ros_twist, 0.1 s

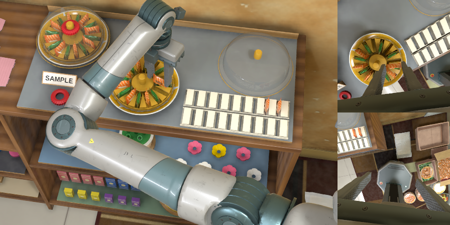R 356 65 1145, 0 0 -100, 0 -100 0, 128. L 393 615 941, 0 0 -100, -5 -100 0, 44. Base. Camera -352 168 2213, 44 25 -86, 47 -88 -1

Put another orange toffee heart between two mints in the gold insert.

right_twist: {linear: {x: 0.000, y: 0.000, z: 0.000}, angular: {x: 0.00, y: 0.00, z: 0.00}}
right_gripper: {position: 0.128}
left_twist: {linear: {x: -0.004, y: -0.001, z: -0.096}, angular: {x: 0.00, y: 0.00, z: 0.00}}
left_gripper: {position: 0.042}
cmd_vel: {linear: {x: 0.000, y: 0.000}, angular: {z: 0.00}}
